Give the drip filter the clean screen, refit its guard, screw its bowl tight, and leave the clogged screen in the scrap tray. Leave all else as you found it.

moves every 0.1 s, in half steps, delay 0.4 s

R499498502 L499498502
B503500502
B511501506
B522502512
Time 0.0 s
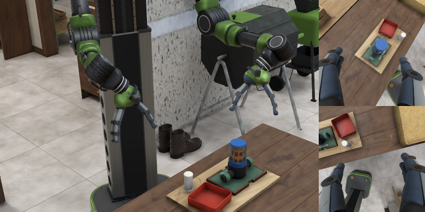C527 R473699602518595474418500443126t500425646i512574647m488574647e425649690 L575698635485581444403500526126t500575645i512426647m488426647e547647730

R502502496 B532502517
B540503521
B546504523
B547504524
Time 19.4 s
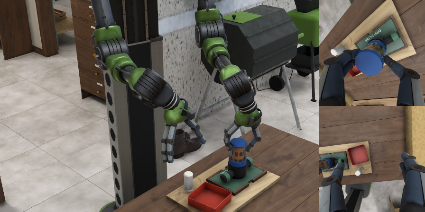C527 R513698572521595477426500432126t500425646i512574647m488574647e454650652 L561727620476597495595525517050t500533645i512467647m488466647e542652704

L497496508500356500500m500529491
L497496508500356500500
L497496505502354501500
L497496505499354502500
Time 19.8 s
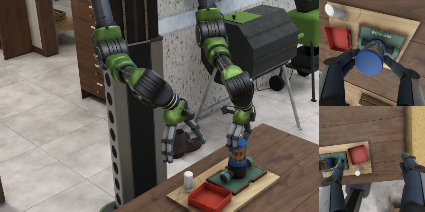C527 R513698571521595477426500432126t500425646i512574647m488574647e454650652 L561727620487597479552525582049t500533645i512467647m488466647e542650701

L498496503499354502500
L498496503499354502500
L498496503499354502500
L499496502499354502500
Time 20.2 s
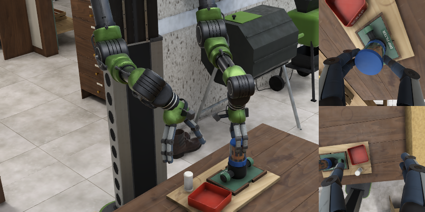C527 R513698571521595477426500432126t500425646i512574647m488574647e453650652 L560727620507597476476525594050t500533645i512467647m488466647e543650700

L499498502498354499500
L500498500498354499500
L502498501498354499500
L502498501497354501500
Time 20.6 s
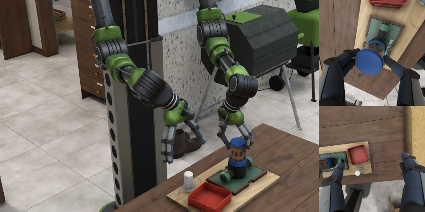C527 R513698571521595477426500432126t500425646i512574647m488574647e453650652 L560727620522597489415524546050t500533645i512467647m488466647e544650701

L503498502497354501500
L503498502498354499500
L503498502498362499500
L503498502499380497500
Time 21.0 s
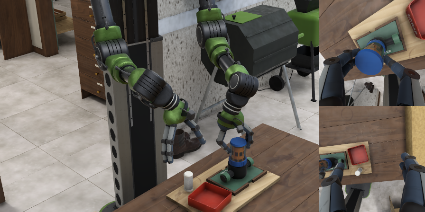C527 R513698571521595477426500432126t500425646i512574647m488574647e453650652 L560727619523597509408525469050t500533645i512467647m488466647e543651703

L503498502498410499500t500482496i500514497m500515497
L501498503499446497500t500501500i500501500m500501500
Lt500501500i500499500m500499500
Lt500502500i500497500m500497500
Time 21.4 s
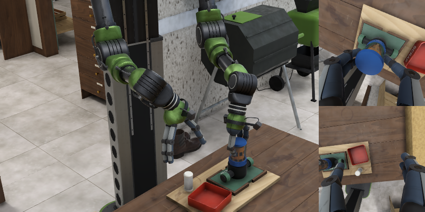C527 R513698571521595477426500432126t500425646i512574647m488574647e454650652 L560727619509597523460525412050t500534645i512468647m488467647e543652706

Lt500502500i500496500m500496500
Lt500506500i500491500m500493500
L502498501498500499500t500506500i500493500
L502498501
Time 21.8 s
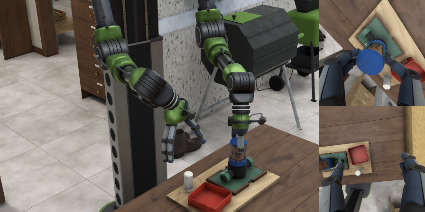C527 R513698572521595477427500432126t500425646i512574647m488574647e454650652 L560726619500597525497525403054t500537645i512467647m488466647e542653706

Lt500501501
L501498503500506500500
L498498503500536500500
L496498502500574500500
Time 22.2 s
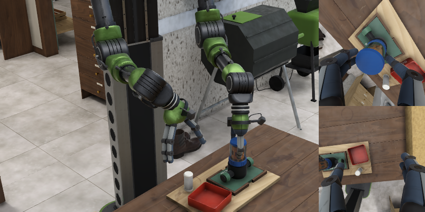C527 R513698572521595477426500432126t500425646i512574647m488574647e454650652 L560727619500597525498525403065t500542645i512460647m488460647e542653706

L495498504500608500500
L495498504500630500500
L495498504499640502500
L495498504499644502500
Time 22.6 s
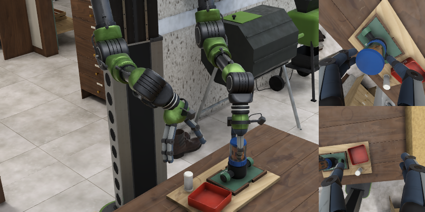C527 R513698572521595477426500432126t500425646i512574647m488574647e454650652 L560727619502597524494525403068t500543646i512458647m488459647e542653706

L495498507499644502500
L497498508499644502500
L497498508499644502500
L500498507502644501500
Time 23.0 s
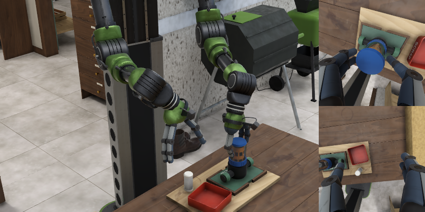C527 R513698571521595477426500432126t500425646i512574647m488574647e454650652 L560726620517597519435525428068t500543646i512458647m488459647e543652705

L500498507502644501500
L503498507502646501500
L503498507502646501500
L503498507502644501500
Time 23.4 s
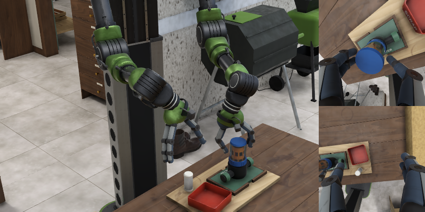C527 R513698571521595477426500432126t500425646i512574647m488574647e454650652 L560726620525597500403525498068t500543646i512458647m488459647e543651703

L504498505500644500500
L505498503500644500500
L505498503500644500500
L503498502501644498500
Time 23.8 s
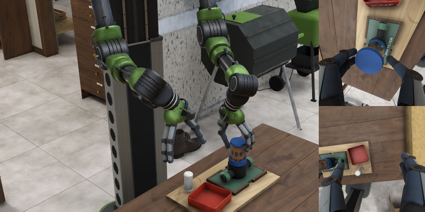C527 R513698571521595477426500432126t500425646i512574647m488574647e454650652 L560726620517597482433525570068t500543646i512458647m488459647e544650701

L503498502501644498500
L504498501501646498500
L504498501501646498500
L503498499501646498500
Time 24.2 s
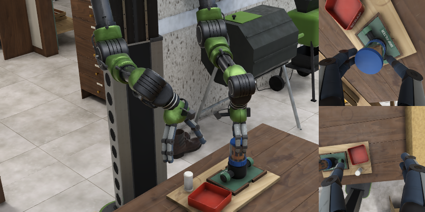C527 R513698572521595477426500432126t500425646i512574647m488574647e454650652 L561726620498597475506525597068t500543646i512458647m488459647e543650701

L501498498501644498500
L502498497501644498500
L501500498501644498500
L499500497498644499500
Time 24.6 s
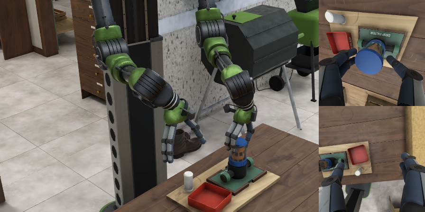C527 R513698572521595477426500432126t500425646i512574647m488574647e454650652 L561726620481597484575525562068t500543646i512458647m488459647e542651702

L499498497498644499500
L499498497498640499500
L498498499498616499500
L498498499498586499500t500496500i500504500m500504500
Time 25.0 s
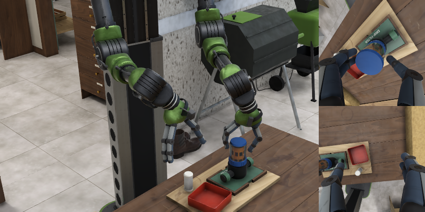C527 R513698572521595477426500432126t500425646i512574647m488574647e454650652 L561726620476597504596525487068t500543646i512458647m488459647e542652704

L500498500498550499500t500488500i500512500m500512500
L499498502500526500500i500512500m500512500
Lt500488500i500512500m500512500
Lt500489497i500507498m500508498
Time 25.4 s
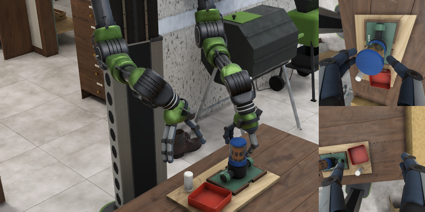C527 R513698572521595477426500432126t500425646i512574647m488574647e454650652 L561726619485597520559525423068t500543646i512458647m488459647e542652706

Lt500476492i500516496m500518495
Lt500465486i500524492m500526491
Lt500467487m500526492
Lt500465487i500527492m500529491
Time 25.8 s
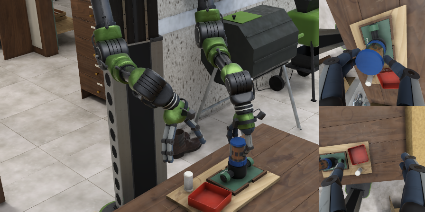C527 R513698572521595477426500432126t500425646i512574647m488574647e454650652 L561726619491597522540524412052t500536646i512467647m488466647e542653706

L499496504500486500500t500466487
L501496506500464500500
L501496506500430500500
L503496507500396500500
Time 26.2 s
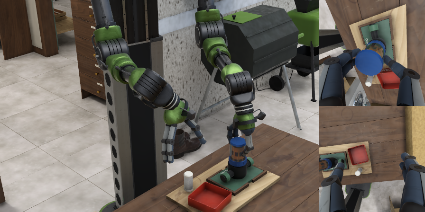C527 R513698571521595477426500432126t500425646i512574647m488574647e454650652 L561727619490597522540524412049t500533645i512467646m488466647e542653706

L503496509500372500500
L503496509500360500500
L500496510500354500500
L500496510501354498500
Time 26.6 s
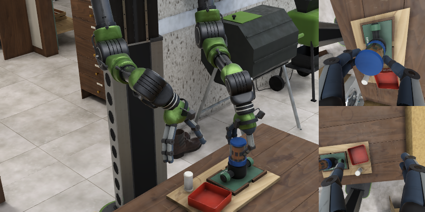C527 R513698571521595477426500432126t500425646i512574647m488574647e454650652 L561727619487597520554524419049t500533645i512468646m488466647e542653706

L499496509501354498500
L498496511501354498500
L496496509500354500500
L497496508500356500500
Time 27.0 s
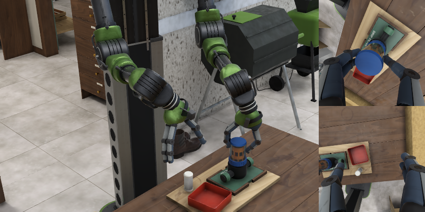C527 R513698571521595477426500432126t500425646i512574647m488574647e454650652 L561726620476597505594525477049t500533645i512468646m488466647e542652705

L495496507502356501500
L495496507502356501500
L494496505500356500500
L495496504500356500500
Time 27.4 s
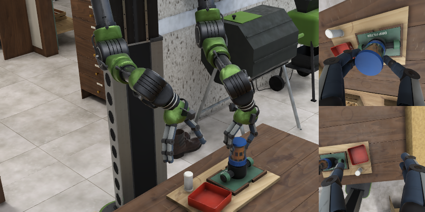C527 R513698571521595477426500432126t500425646i512574647m488574647e454650652 L561726620480597486580524554049t500533645i512468646m488466647e542651703

L495496504500354500500
L494496501499354502500
L496496499499354502500
L497496501499354502500
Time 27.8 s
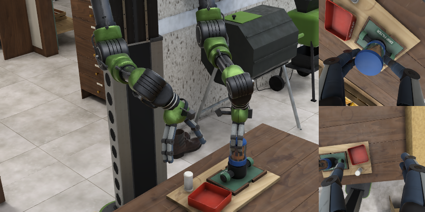C527 R513698571521595477426500432126t500425646i512574647m488574647e454650652 L560726620496597476515524596049t500533645i512467646m488466647e543650701

L498496499499354502500
L498496499500354500500
L501496498498354499500
L501498498498354499500
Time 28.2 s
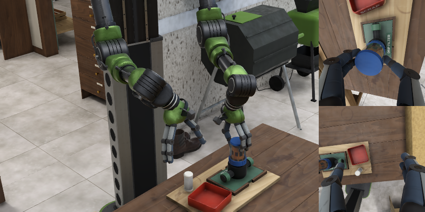C527 R513698571521595477426500432126t500425646i512574647m488574647e454650652 L560726620516597481440525576049t500533645i512467646m488466647e543650700

L503498499497354501500
L503498499497354501500
L504498501498354499500
L504498501498354499500
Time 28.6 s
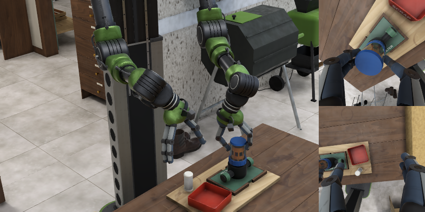C527 R513698571521595477426500432126t500425646i512574647m488574647e454650652 L560726619525597499403525508049t500533645i512468646m488466647e544651702

L506498502497364498500
L505498503497380498500
L503498502498412496500t500482496i500514497m500515497
L501498503499446497500t500499500i500500501m500500501
